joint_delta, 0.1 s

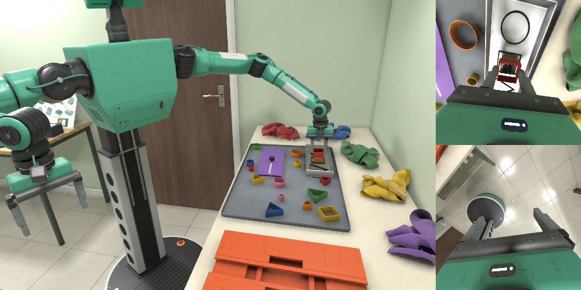R joints 14 86 -18 132 -96 89 -137, 382 -409 281, 0 0 -100, 0 -100 0, 110. L joints 65 73 -96 69 95 -58 -68, 511 677 65, 1 -1 -100, 89 46 1, 47. Torso joints 763. Base. Camera 1008 -503 640, -65 65 -39, 73 69 -7

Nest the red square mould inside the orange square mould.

L493495500492503506496498 B500500500
